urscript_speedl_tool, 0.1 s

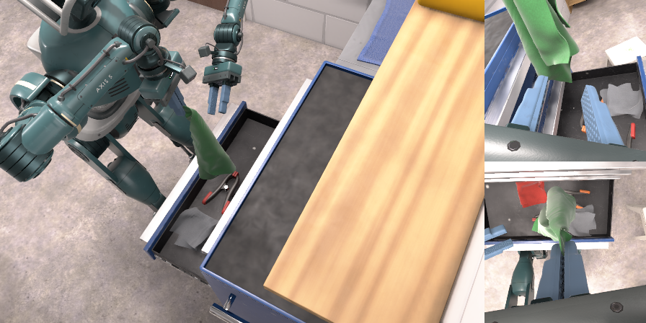R -231 807 614, 15 98 -9, -31 -4 -95, 2. L -185 999 750, -18 39 -90, -73 57 39, 37. Base. Camera 1417, -10 86 50, 99 12 0

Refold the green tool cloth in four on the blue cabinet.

speedl(in_tool([0.000, 0.000, 0.000, 0.00, 0.00, 0.00]), a=5) # right
rq_move(255) # right
speedl(in_tool([0.025, 0.014, 0.062, 0.25, -0.19, 0.49]), a=5) # left
rq_move(175) # left
set_base([0.000, 0.000, 0.00])
